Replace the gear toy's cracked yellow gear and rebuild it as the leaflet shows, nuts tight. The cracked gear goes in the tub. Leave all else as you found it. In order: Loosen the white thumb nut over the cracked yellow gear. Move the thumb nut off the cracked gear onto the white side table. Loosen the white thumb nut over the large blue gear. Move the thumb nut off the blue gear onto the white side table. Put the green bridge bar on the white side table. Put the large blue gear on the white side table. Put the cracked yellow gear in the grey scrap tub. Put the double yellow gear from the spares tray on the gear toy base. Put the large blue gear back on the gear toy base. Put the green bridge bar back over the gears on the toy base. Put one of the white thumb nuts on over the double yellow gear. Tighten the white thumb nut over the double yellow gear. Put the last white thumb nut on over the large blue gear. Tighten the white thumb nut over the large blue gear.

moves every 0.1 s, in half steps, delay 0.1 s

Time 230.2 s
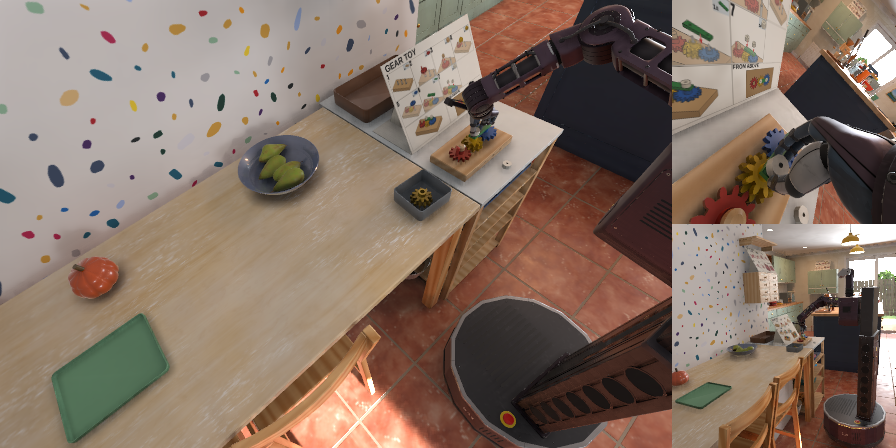C553 R590677463501600500565499576024t511520605i520556606m505556605r492535550l482534545e630596432

R500498498500438500500t502496500m500504500r500500502l500500501
R502500496500400500500t501499500r500500503l500500502e572480520
R502500496498384500500l500500502e607506527
R500500496498382500500e627538526
R500498498500380502500r500500502l500500501e634550517
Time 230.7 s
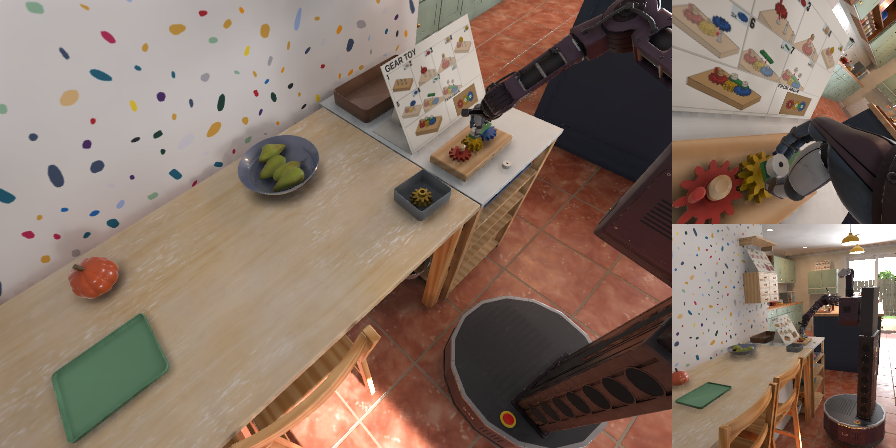C553 R590677463501600500503500600032t512517605i520562606m505561605r492535553l482534547e642593434

R500496498502380502500l500500501e615536505
R502498498502382502500
R500500498500396502500r500499501
R498496500500422502500l500500501
R498496500500448502500e488472499
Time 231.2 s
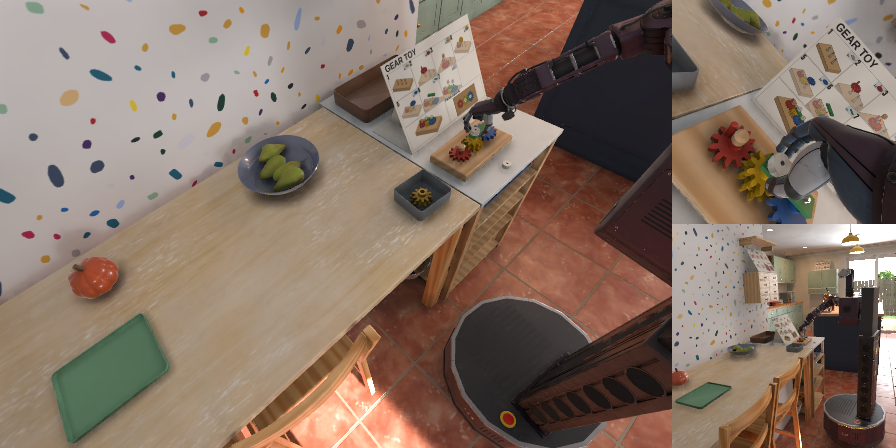C553 R591677462500600500419500558032t512517605i520562606m505561605r492535555l482534548e664597436

R500496500500458502500r500499501l501499501e486478499
R500496502500462502500l501499501e502502500
R498498502502460500500
R498500498502450500500
R500500498500436500500e532596495
